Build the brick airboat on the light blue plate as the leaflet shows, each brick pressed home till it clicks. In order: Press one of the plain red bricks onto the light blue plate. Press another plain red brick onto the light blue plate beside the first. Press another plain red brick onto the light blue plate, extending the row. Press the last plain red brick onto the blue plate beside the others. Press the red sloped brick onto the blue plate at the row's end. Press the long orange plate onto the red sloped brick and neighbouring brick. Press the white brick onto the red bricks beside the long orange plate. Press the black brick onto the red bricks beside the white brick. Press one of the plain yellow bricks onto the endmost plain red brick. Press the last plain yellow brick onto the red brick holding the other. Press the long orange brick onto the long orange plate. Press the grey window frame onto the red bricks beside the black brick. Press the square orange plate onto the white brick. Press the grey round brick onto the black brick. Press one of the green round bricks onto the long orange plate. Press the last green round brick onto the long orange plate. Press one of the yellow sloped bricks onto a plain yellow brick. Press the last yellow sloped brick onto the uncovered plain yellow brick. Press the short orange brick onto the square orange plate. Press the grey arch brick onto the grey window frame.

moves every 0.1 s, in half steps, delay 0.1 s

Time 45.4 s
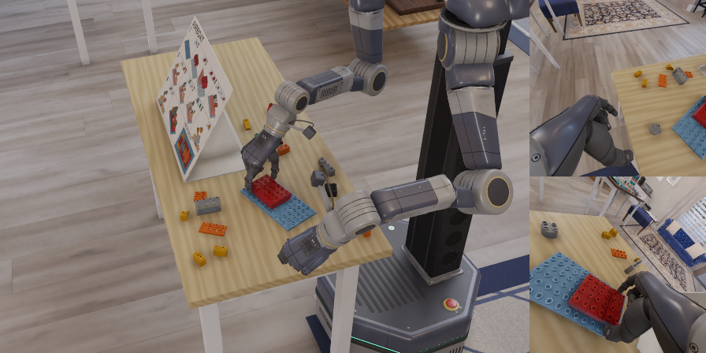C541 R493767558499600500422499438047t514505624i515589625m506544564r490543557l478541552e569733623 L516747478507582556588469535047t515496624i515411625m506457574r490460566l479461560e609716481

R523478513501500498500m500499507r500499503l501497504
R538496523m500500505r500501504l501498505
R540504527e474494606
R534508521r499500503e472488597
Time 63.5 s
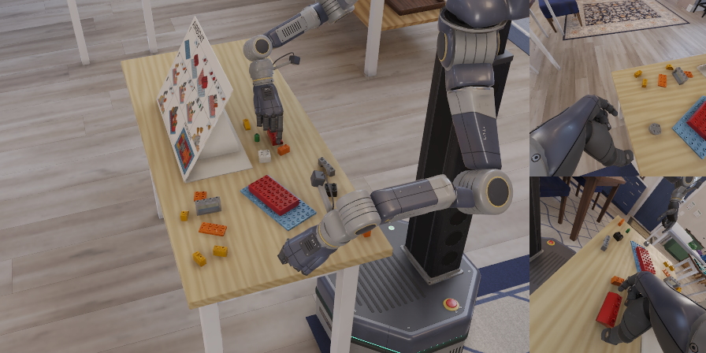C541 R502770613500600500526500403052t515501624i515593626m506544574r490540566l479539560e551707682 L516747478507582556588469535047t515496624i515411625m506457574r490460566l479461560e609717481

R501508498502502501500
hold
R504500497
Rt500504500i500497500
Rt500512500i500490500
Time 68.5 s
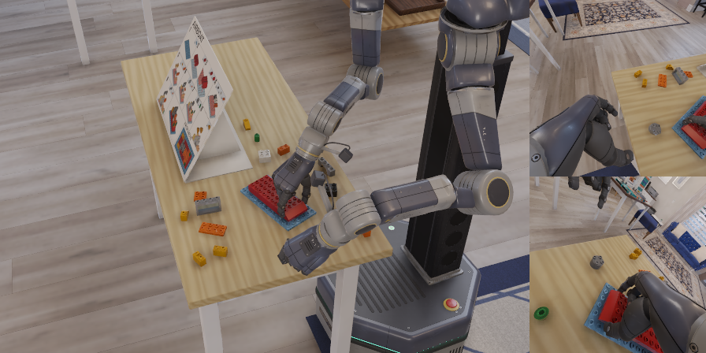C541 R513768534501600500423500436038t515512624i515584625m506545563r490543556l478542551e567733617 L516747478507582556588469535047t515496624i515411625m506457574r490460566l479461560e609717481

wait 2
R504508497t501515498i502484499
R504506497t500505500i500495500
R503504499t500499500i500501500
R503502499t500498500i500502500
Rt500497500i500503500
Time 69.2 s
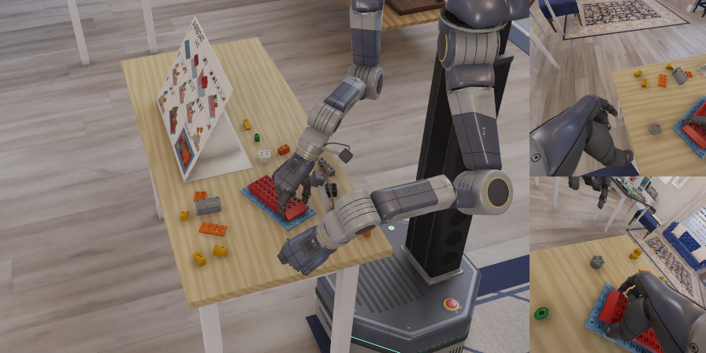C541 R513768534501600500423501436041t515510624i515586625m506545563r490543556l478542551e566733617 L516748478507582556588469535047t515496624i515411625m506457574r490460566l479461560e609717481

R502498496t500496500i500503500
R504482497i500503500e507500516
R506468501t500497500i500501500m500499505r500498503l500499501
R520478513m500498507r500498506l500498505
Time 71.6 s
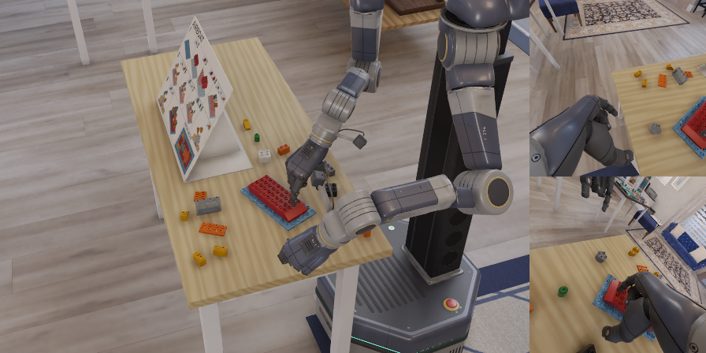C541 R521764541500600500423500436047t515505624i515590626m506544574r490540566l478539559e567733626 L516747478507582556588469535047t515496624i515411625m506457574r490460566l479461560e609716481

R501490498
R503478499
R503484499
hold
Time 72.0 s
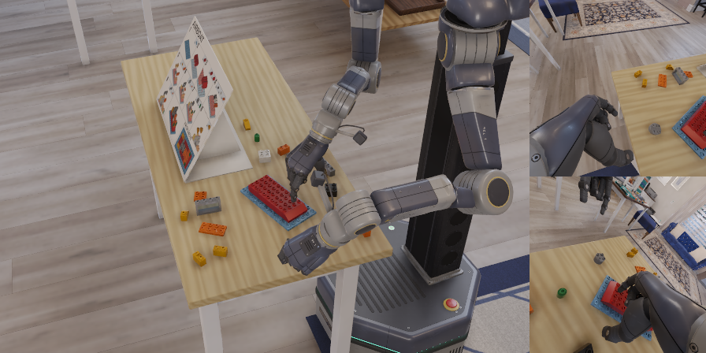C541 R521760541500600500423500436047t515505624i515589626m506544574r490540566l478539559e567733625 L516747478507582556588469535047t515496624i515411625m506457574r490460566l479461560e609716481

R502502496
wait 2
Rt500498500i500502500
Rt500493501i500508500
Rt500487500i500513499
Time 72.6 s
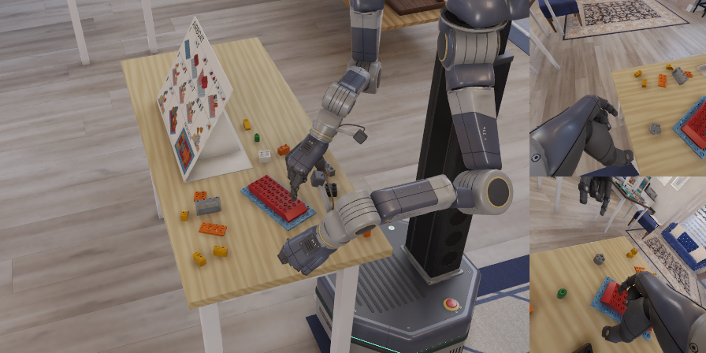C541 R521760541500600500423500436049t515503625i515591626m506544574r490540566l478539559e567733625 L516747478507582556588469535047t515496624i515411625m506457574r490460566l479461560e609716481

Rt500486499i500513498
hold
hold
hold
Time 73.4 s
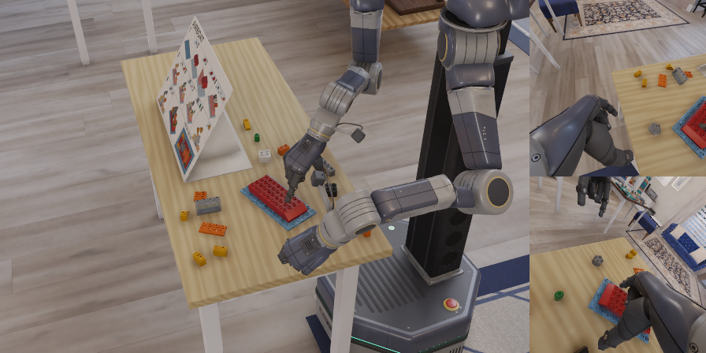C541 R518758540500600500425500434061t515495624i515599626m506544574r490540566l478539559e567733621 L516747478507582556588469535047t515496624i515411625m506457574r490460566l479461560e609716481

R416498470500478500500t500512494i500489496
R406504467500474500500t500511488i500490489
R405504466500468500500t501511485i501488483
R403504465499464502500t500505491i501491486e459476425
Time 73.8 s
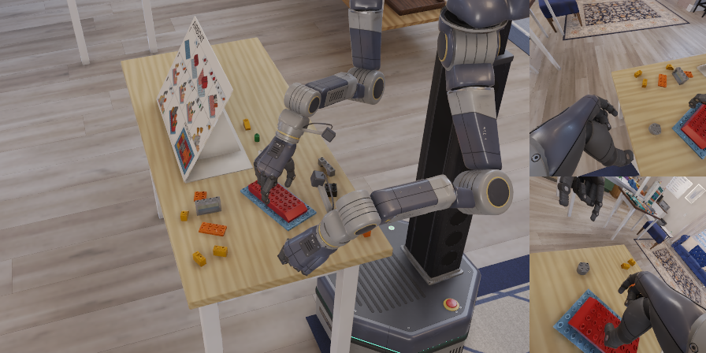C541 R498757533501600500439501421034t516513613i515581615m506544574r490540566l478539559e563730604 L516748478507582556588469535047t515496624i515411625m506457574r490460566l479461560e609716481

R403504465499464502500t500504494i500498493
R403504465499464502500t500501499i500501501
R403504465499466502500t500506497i500496499m500500498r500500499l501501499
R408504468499472502500t499500500i500499499m500500501r500500501l501500500
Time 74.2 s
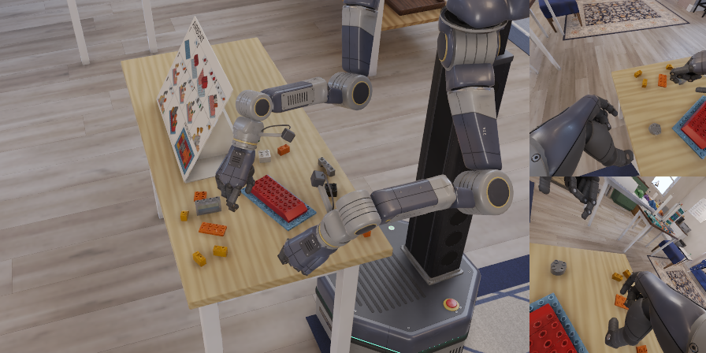C541 R476758526501600500462501407028t516517608i516577609m506544574r490540566l479539559e548721588 L516748478507582556588469535047t515496624i515411625m506457574r490460566l479461560e609716481

R420508472499476502500t500503500i501496498m500500499r500500499l500500499
R445520479499482502500t501499500i500501500m500500501r500500501l500500501
R471530486500490500500t501499499i500501500
R490524492500496500500
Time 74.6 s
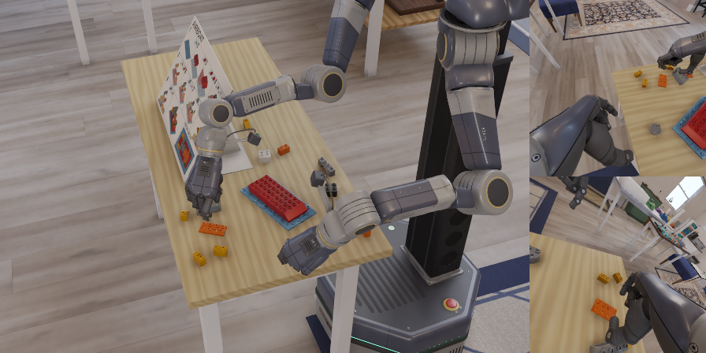C541 R463762522501600500475501403027t516518607i516576607m506544574r490540566l479539560e534711583 L516748478507582556588469535047t515496624i515411625m506457574r490460566l479461560e609717481

hold
hold
hold
R502520496
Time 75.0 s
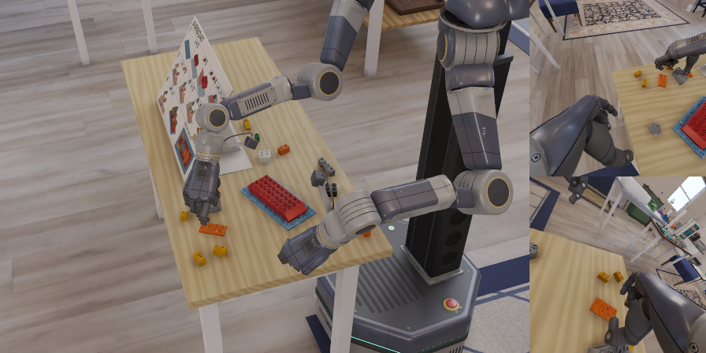C541 R463762521500600500476500403028t516517607i516576607m506544574r490540566l479539560e533711583 L516747478507582556588469535047t515496624i515411625m506457574r490460566l479461560e609717481

R502538496
R501552498
R499556497
R499548497
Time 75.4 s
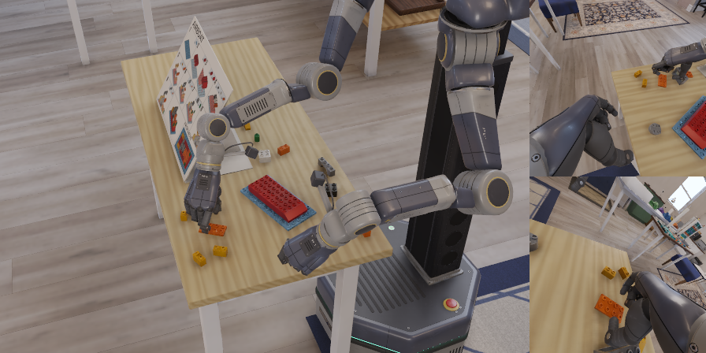C541 R463772521501600500476500403028t516517607i516576607m506544574r490540566l479539560e532711584 L516748478507582556588469535047t515496624i515411625m506457574r490460566l479461560e609716481

R501534498
R501520498
R502508496
hold
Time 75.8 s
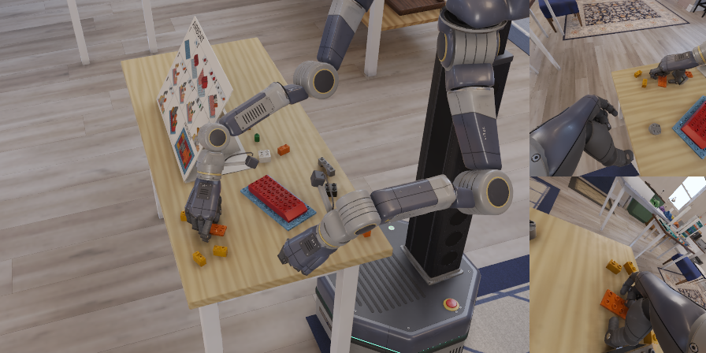C541 R462776521500600500476500403028t516517607i516576607m506544574r490540566l479539560e531711584 L516747478507582556588469535047t515496624i515411625m506457574r490460566l479461560e609716481

hold
Rt500504500i500496501
Rt500505500
Ri500495500
Rt501503500i501495500
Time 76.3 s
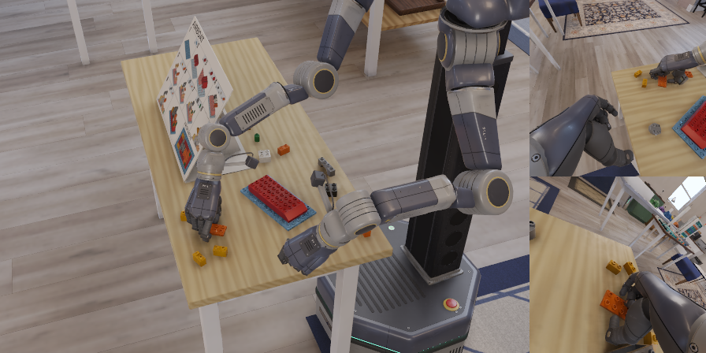C541 R462776521500600500476500403022t516521607i517573608m506544574r490540566l479539560e531711584 L516748478507582556588469535047t515496624i515411625m506457574r490460566l479461560e609716481

Ri501495500
Ri500495501
Rt500503500i500496501
Rt500504500i500495500
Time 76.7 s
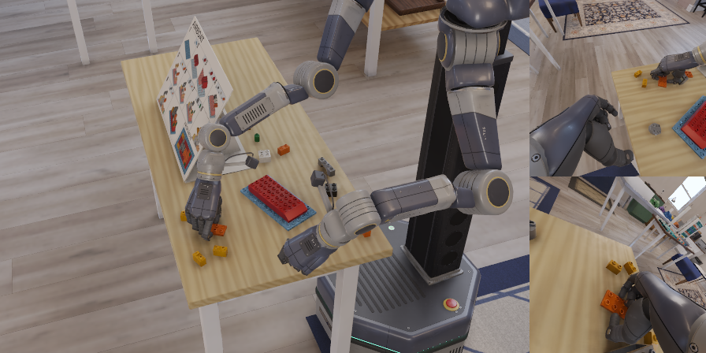C541 R463776521500600500476500403017t517524607i517567608m506544574r490540566l479539560e531711584 L516747478507582556588469535047t515496624i515411625m506457574r490460566l479461560e609716481

Rt500500499i500499499
Rt500502499i500497499m500500498r500500498l500500498
R503504499m500500497r500500497l501500497
R503500499t500504499i500496499m500500497r500500497
R501496498m500500497r500500497l501501497
R501490498i501495498m500500497r500500497
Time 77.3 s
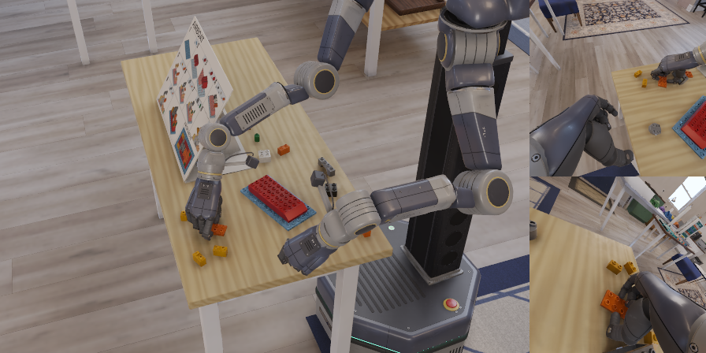C541 R463776521500600500476500403016t517525607i517567608m506544571r490540563l479539557e531711584 L516748478507582556588469535047t515496624i515411625m506457574r490460566l479461560e609716481

R501480498m500500497r500500497l500500498
R502466496m500500497r500500497l500500498
R505452498500496500500
R528446506500482500500m500500497r500501498l500501498e518514505
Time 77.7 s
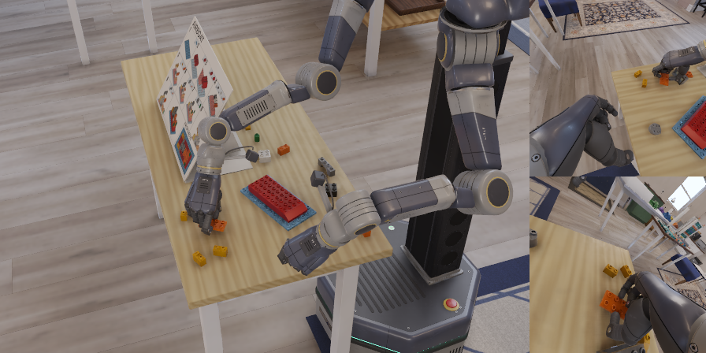C541 R463769521500600500477500403015t517525607i517567608m506544567r490540559l479540554e533712584 L516747478507582556588469535047t515496624i515411625m506457574r490460566l479461560e609716481

R556450515500470500500
R578470520502460501500
R591492525502450501500m500501499r499501499l500501499
R596502525501446498500
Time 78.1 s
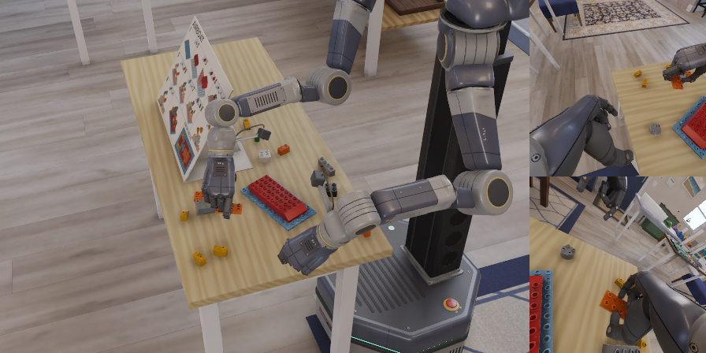C541 R478761526499600500505500400016t517525607i517567608m506544565r490541558l478541552e541718587 L516747478507582556588469535047t515496624i515411625m506457574r490460566l479461560e609717481

R594502524501444498500
R593504526501444498500
R595504527501446498500
R591506525501454498500
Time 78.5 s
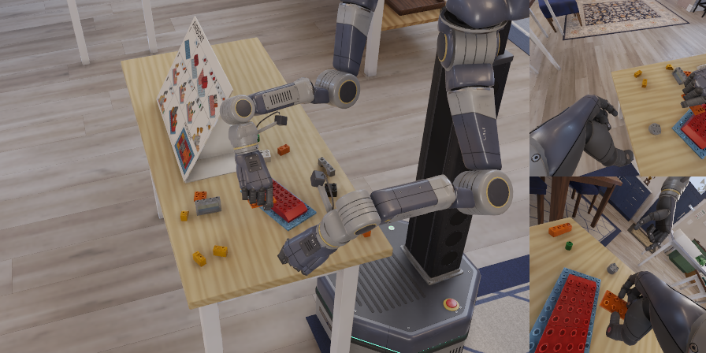C541 R498761532499600500545500411016t517525607i517567608m506545564r490542558l478542552e547723592 L516747478507582556588469535047t515496624i515411625m506457574r490460566l479461560e609717481

R582512522501462498500
R554526514501472498500e519514524
R529536505501482498500
R512526500501492498500
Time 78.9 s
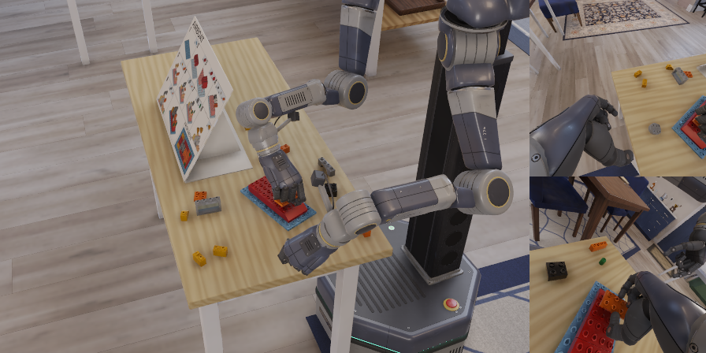C541 R511766536500600500563500422016t517525607i517567608m506545564r490542558l478542552e551726596 L516747478507582556588469535047t515496624i515411625m506457574r490460566l479461560e609716481

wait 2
R501502498
R501504498
R501508498507500499500
R500510496514500499500
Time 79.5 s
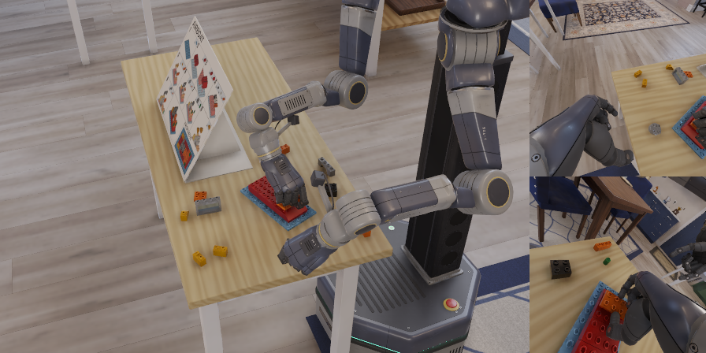C541 R511767536500600501564501423016t517525607i517567608m506545564r490542558l478542552e551726596 L516747478507582556588469535047t515496624i515411625m506457574r490460566l479461560e609716481

R500510496512500500500
R501508498
R500506500
hold
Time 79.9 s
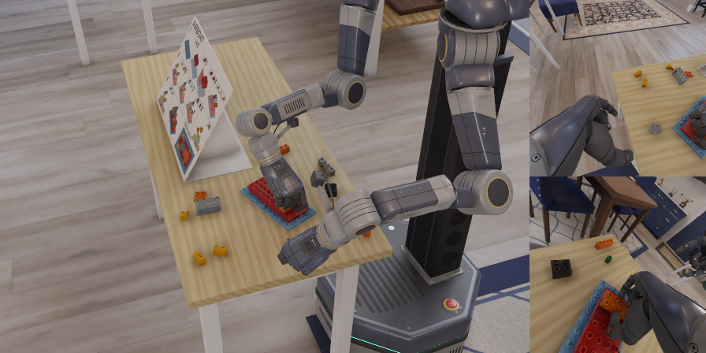C541 R511769536501600507564505423016t517525607i517567608m506545564r490542558l478542552e550725594 L516748478507582556588469535047t515496624i515411625m506457574r490460566l479461560e609716481

R500506500
R501508498
R501510498
R501510498
R501510498
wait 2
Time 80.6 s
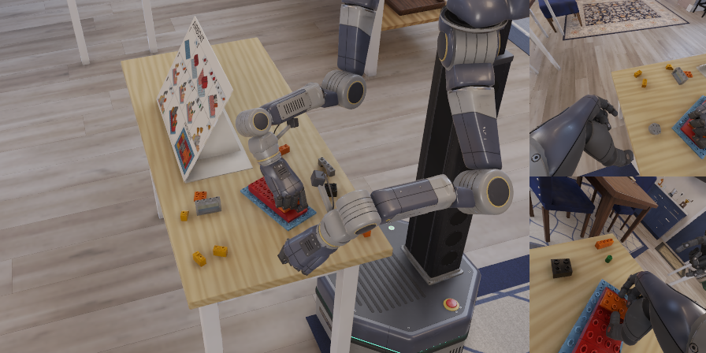C541 R511769536500600507564505423016t517525606i517568608m506545564r490542558l478542552e550725594 L516747478507582556588469535047t515496624i515411625m506457574r490460566l479461560e609716481

R503506499
R503504499
R503504499500502500500
R502504501
hold
R500506500
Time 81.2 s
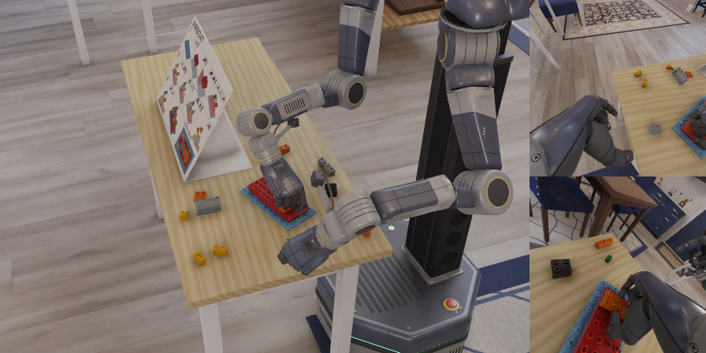C541 R511769536500600507563505423016t517525606i517568608m506545564r490542558l478542552e550725595 L516747478507582556588469535047t515496624i515411625m506457574r490460566l479461560e609716481

hold
R501508498
R501510498
R501512498
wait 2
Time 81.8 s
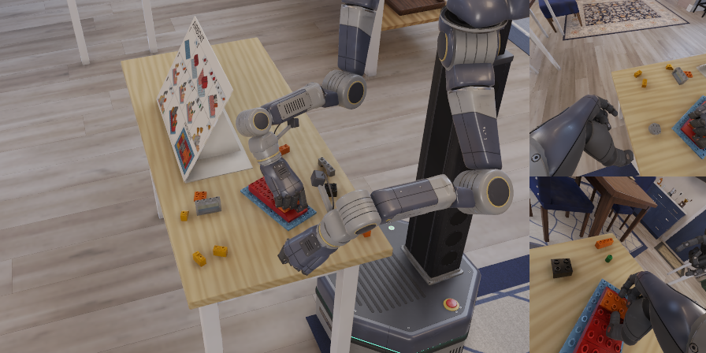C541 R511769536500600507563505423016t517525606i517568608m506545564r490542558l478542552e550725595 L516747478507582556588469535047t515496624i515411625m506457574r490460566l479461560e609716481

R501508498t500501500i500496499
R501506498i500498500
R501504498t500499500i500501500
Rt500497500i500502500
R501502498t500496501i500504500
R501498498t499495500i499504500
R502488496t499497500i499504500m500499503r500500502l500500502
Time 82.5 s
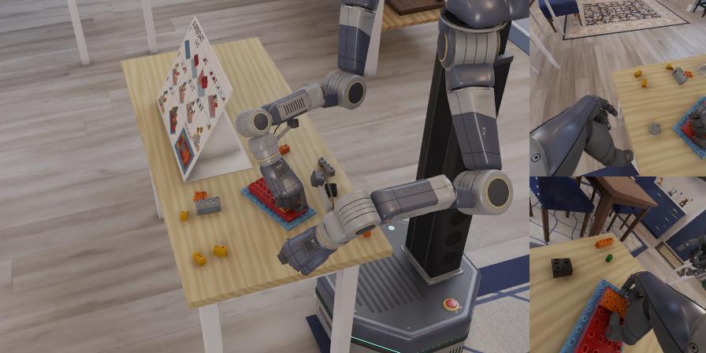C541 R511769536500600507563505423021t517522606i517571608m506545564r490542558l478542552e550725595 L516748478507582556588469535047t515496624i515411625m506457574r490460566l479461560e609716481

R504476497m500499505r501498503l501498503
R503468499m500500506r501497504l500499502
R501468498m500500506r500498504l501498503
R502480496m500500505r500500502l501498503
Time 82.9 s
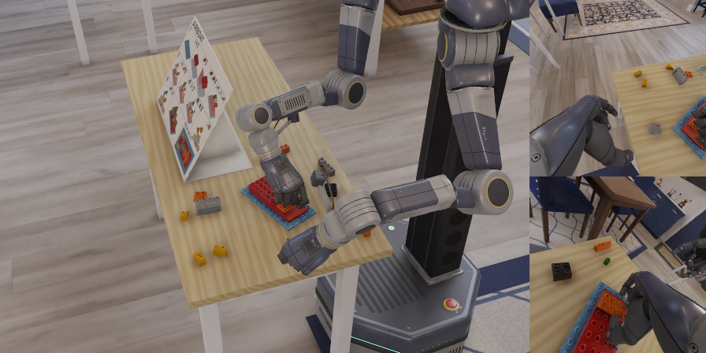C541 R511764536500600507563505423024t516520606i516574608m506544570r490539561l478540554e550724594 L516747478507582556588469535047t515496624i515411625m506457574r490460566l479461560e609716481

Rr500500502
R501502498r500500502l500500502
Rm500500501
Rl500500501
Rr500501501l500500501
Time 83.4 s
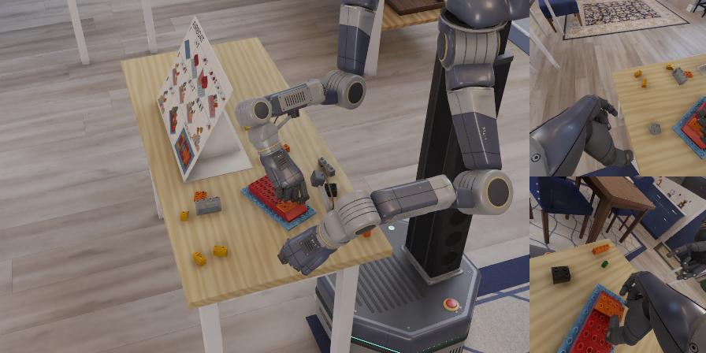C541 R511762536500600507563505423024t516520606i516574608m506544574r490540565l479539559e549724594 L516747478507582556588469535047t515496624i515411625m506457574r490460566l479461560e609716481

Rt500499502i500501502
Rt501495509i499507510
Rt503485516i498519516
Rt498475515i499524513
Rt498474507i500518505r500500501l500500501
Rt498485501
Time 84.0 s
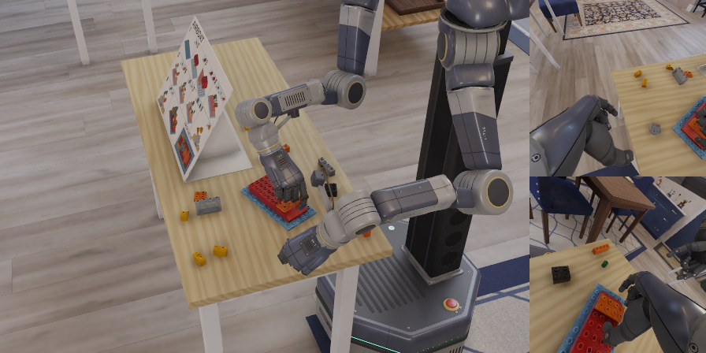C541 R511762536500600507563505423057t517499624i514598625m506544574r490540566l479539559e549724594 L516747478507582556588469535047t515496624i515411625m506457574r490460566l479461560e609716481

Rt499494499i500505499
Rt499498499i500504499
hold
R501498498t500511501i501490502
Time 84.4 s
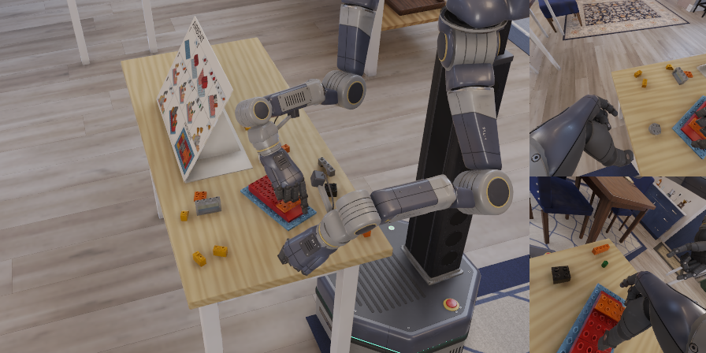C541 R511762536500600507563505423070t515489623i515605624m506544574r490540566l478539560e549724594 L516747478507582556588469535047t515496624i515411625m506457574r490460566l479461560e609716481

R500490500t500510502i500489502
R496486503501500503500t500509501i500491501
R492492510503500504500t500506500i500495500
R490500515503500504500t500504500i500496500
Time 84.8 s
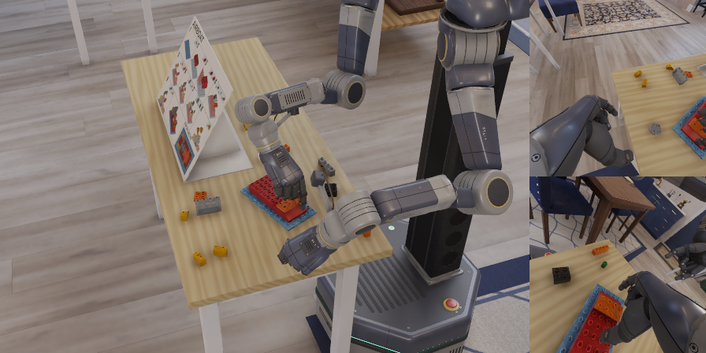C541 R510759537499600507563506423054t515499625i515594625m506544574r490540566l478539560e549724594 L516747478507582556588469535047t515496624i515411625m506457574r490460566l479461560e609716481

R489504517502500505500
R490504515503500506500t500508501i500491501m500500498r500501498l501501498
R491504513503500506500t500502500i500498500m500500499r500500499l501500500
R492504511t500506500i500495500m500500499r500500499l500500499
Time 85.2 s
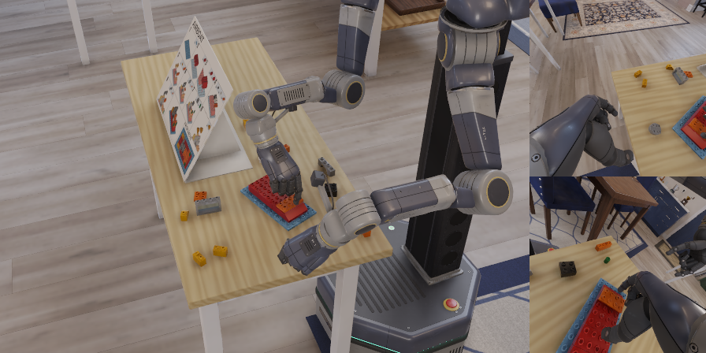C541 R507760541496599509563510423045t515506625i515587626m506544573r490540565l479539559e549725595 L516747478507582556588469535047t515496624i515411625m506457574r490460566l479461560e609716481

R492506510503500504500t500497499i500504499m500500501r500500501l500500501
R492506510503500504500
R495508509502500505500
R496510507
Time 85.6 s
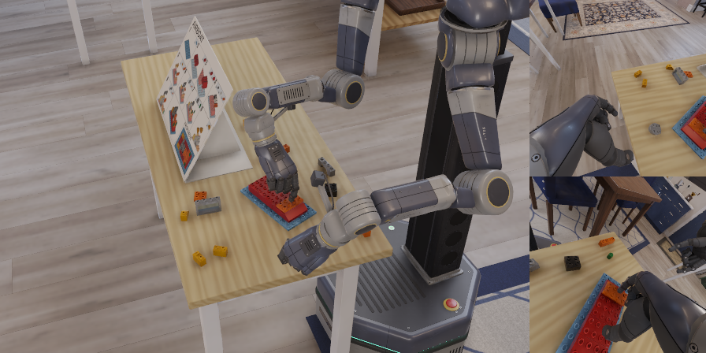C541 R505760543493599510562513423047t515504624i515590625m506544574r490540566l479539560e549726597 L516747478507582556588469535047t515496624i515411625m506457574r490460566l479461560e609716481

R499512502
R501516498
R501524498
R500532500
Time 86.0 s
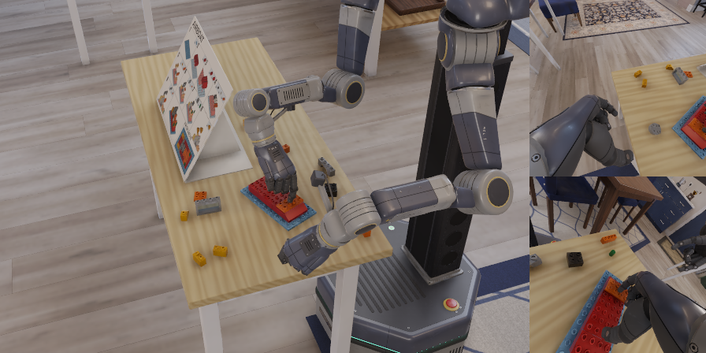C541 R505762544492599509562513423048t515503624i515589625m506544574r490540566l479539560e549726597 L516747478507582556588469535047t515496624i515411625m506457574r490460566l479461560e609716481

R499538502
R498540504
R497540505i499504501
R497534505
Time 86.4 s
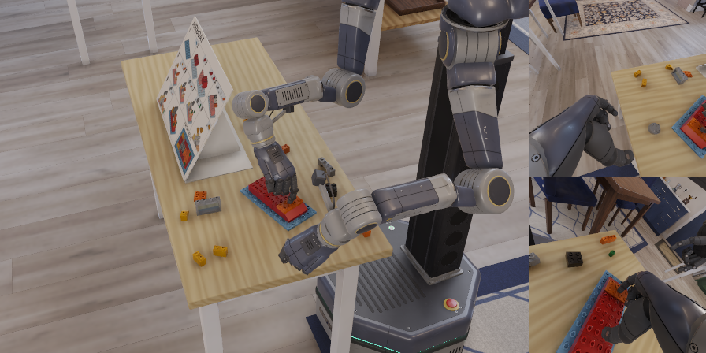C541 R505763544493600506563509423047t515503624i516588624m506544574r490540566l479539560e549726597 L517747478507582556589469535047t515496624i515411625m506457574r490460566l479461560e609716481

R498524504i499504501
R500514504i499504501
R501506503
R503498499e505502503
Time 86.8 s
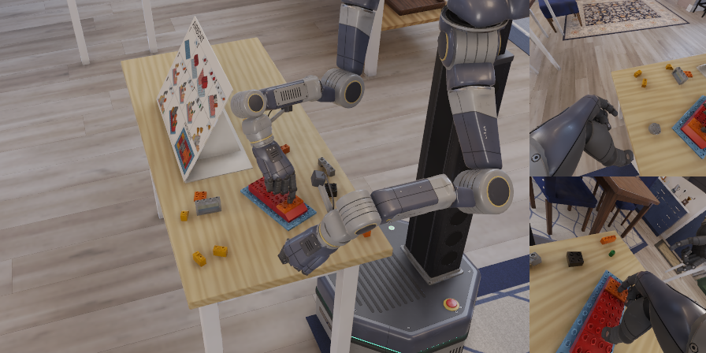C541 R504763544494600507563509423049t515503624i515591626m506544574r490540566l479539560e549726598 L516748478507582556588469535047t515496624i515411625m506457574r490460566l479461560e609716481

R503492499506500506500
R503490499
Ri500499499
R501498498i500498499
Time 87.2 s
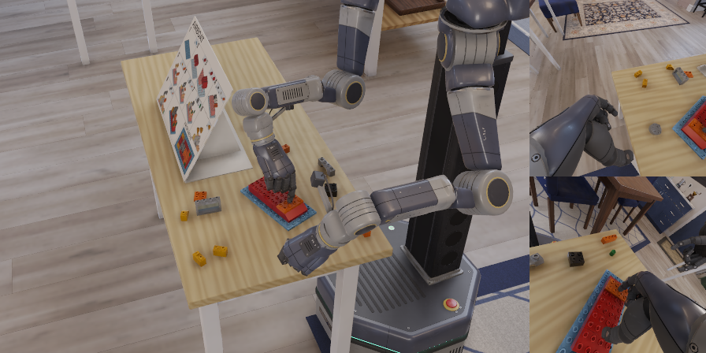C541 R504761545491599510563513423050t515503624i514593626m506544574r490540566l479539560e550726596 L516747478507582556588469535047t515496624i515411625m506457574r490460566l479461560e609716481

hold
hold
hold
R514490508t500505500i501496500
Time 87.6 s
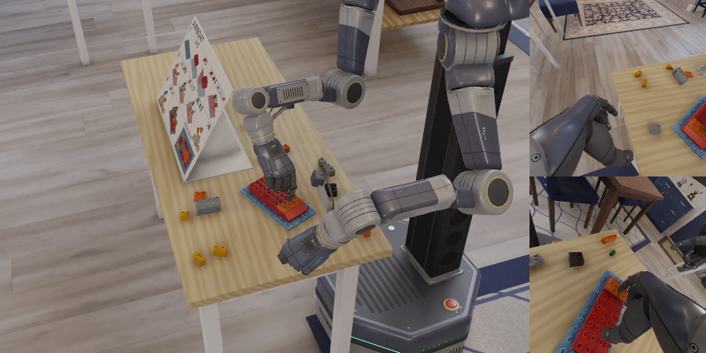C541 R504761545491599511562514423049t515503624i515591625m506544574r490540566l479539560e549726596 L516747478507582556588469535047t515496624i515411625m506457574r490460566l479461560e609716481

R530480521500504500500t500513500i501488500
R550486541499510497500t500513500i500487500
R568498555497514496500t500508500i500492500r500500499l500500499
R575504564496520498500t500500501i500498500r499500500l500499500
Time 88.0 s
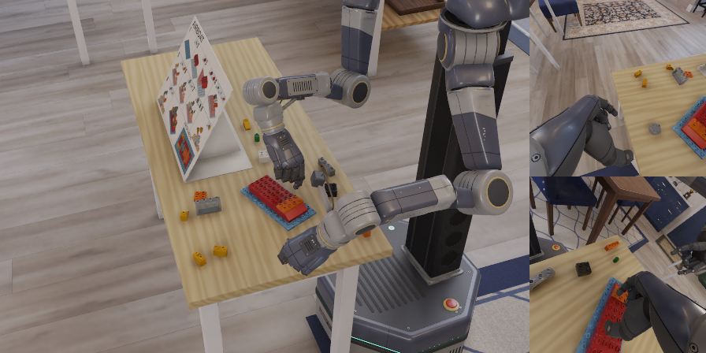C541 R514758553493599510557512419030t515516624i515578625m506544574r490540566l479539560e557730606 L516747478507582556588469535047t515496624i515411625m506457574r490460566l479461560e609716481

R571506566496522498500t500502500i500495500l500500499
R546506571496524495500t501513498i501485498m500500498r500500498l500500498
R511506575494526494500t500502500i500498500m500500501r501500500l500501500
R467506569493528496500i500505500m500500501r500500501l500500501
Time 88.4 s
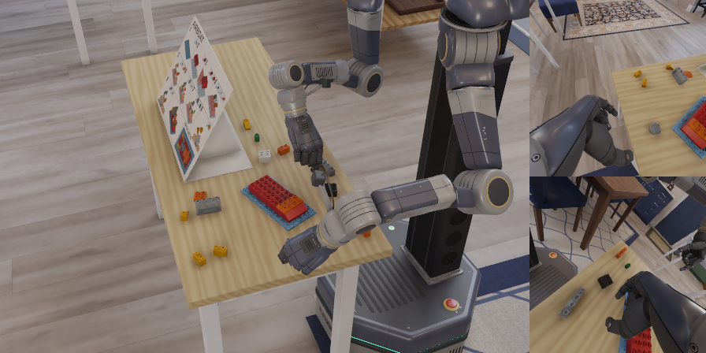C541 R523758569497600506542507409018t516523624i516569624m506544573r490540565l478539558e568733627 L516747478507582556588469535047t515496624i515411625m506457574r490460566l479461560e609716481

R433506559495528497500i499508501
R419506556496526498500
R418506553496524498500
R425506550496520498500
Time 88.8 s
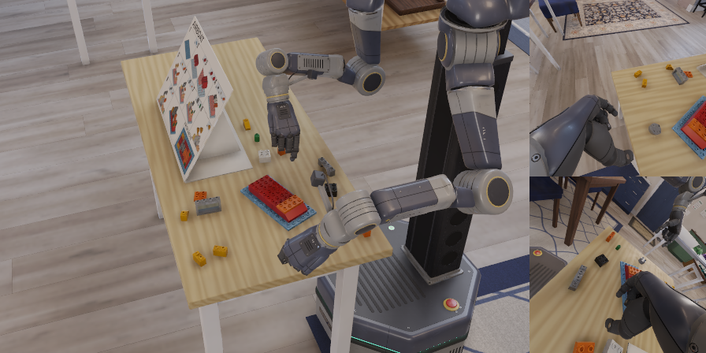C541 R507759582500600502523502403028t515517625i515577625m506544574r490540566l478539560e566733624 L516748478507582556588469535047t515496624i515411625m506457574r490460566l479461560e609716481

R433506543496516500500
R450514532497512501500
R471522520500508500500
R489516508
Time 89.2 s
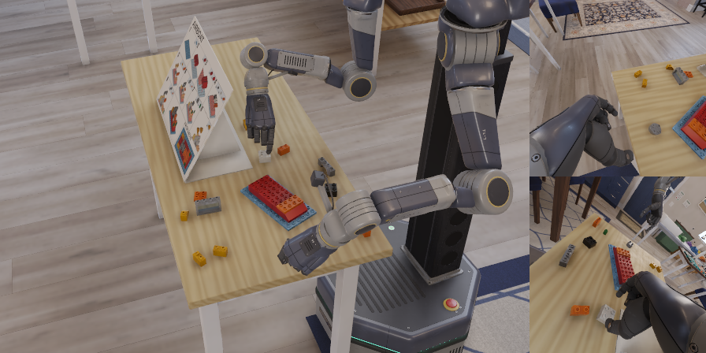C541 R495762590501600499513499401028t515517625i515577625m506544574r490540566l478539560e561733618 L516747478507582556588469535047t515496624i515411625m506457574r490460566l479461560e609716481

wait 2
R504502497
hold
R502510496
R500526496
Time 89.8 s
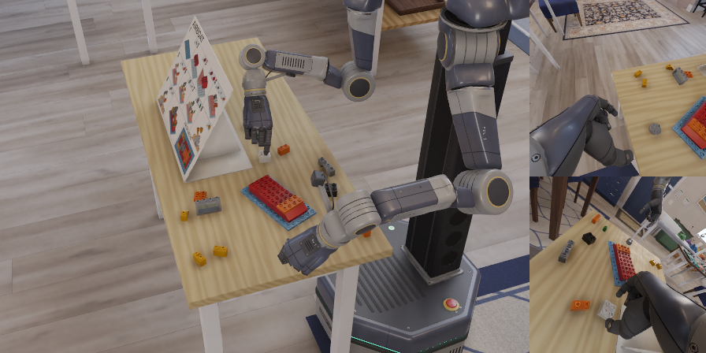C541 R495763590500600500513500401028t515517625i515577625m506544574r490540566l478539560e561733618 L516747478507582556588469535047t515496624i515411625m506457574r490460566l479461560e609716481

R502536496
R504536497
R504526497
hold
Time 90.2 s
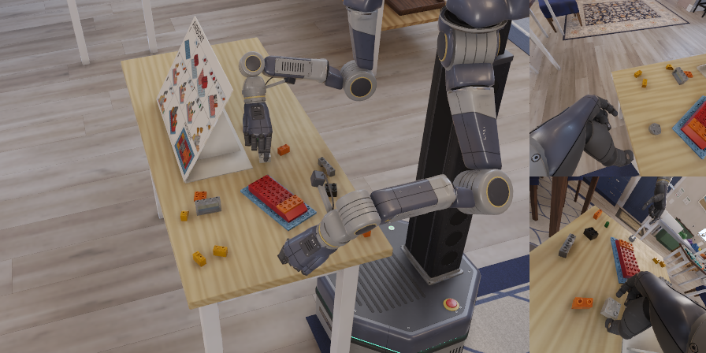C541 R495770590500600500513500401028t515517625i515577625m506544574r490540566l478539560e562733619 L516747478507582556588469535047t515496624i515411625m506457574r490460566l479461560e609716481

hold
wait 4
R503500499
hold
hold
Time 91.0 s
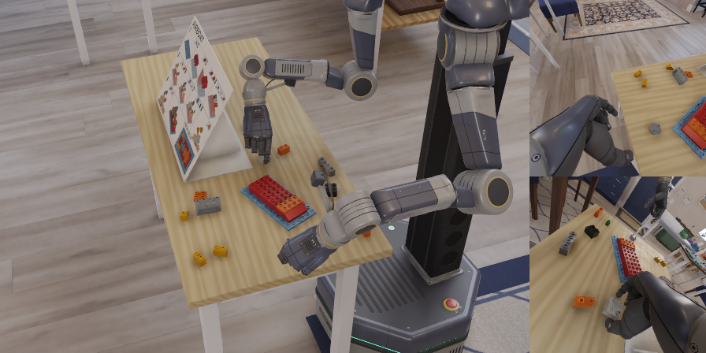C541 R495770590500600500513500401028t515517625i515577625m506544574r490540566l478539560e563733619 L516747478507582556588469535047t515496624i515411625m506457574r490460566l479461560e609716481

hold
Rt500510500i500491500
Rt500512500i500488500
Rt500504499i500497499
Rt501508498i501493498m500500498r500500498l501500499
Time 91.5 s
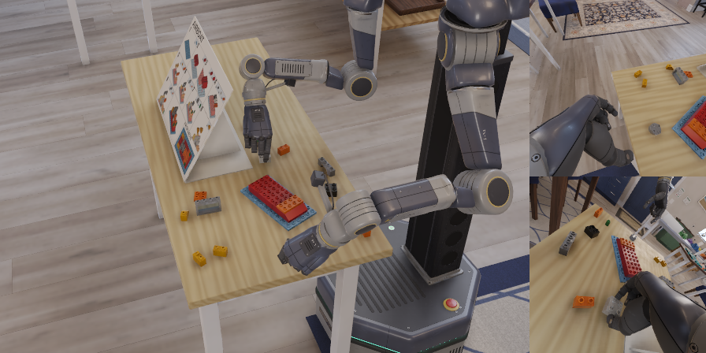C541 R495770590500600500513500401016t515525625i515569626m506544574r490540566l478539560e563733619 L516747478507582556588469535047t515496624i515411625m506457574r490460566l479461560e609716481

Rt501515496i502486496m500500497r500500497l501500497
Rt502519495i503482495m500500497
R503490499m500500497r500500497l501500497
R503470499m500500497r500500497
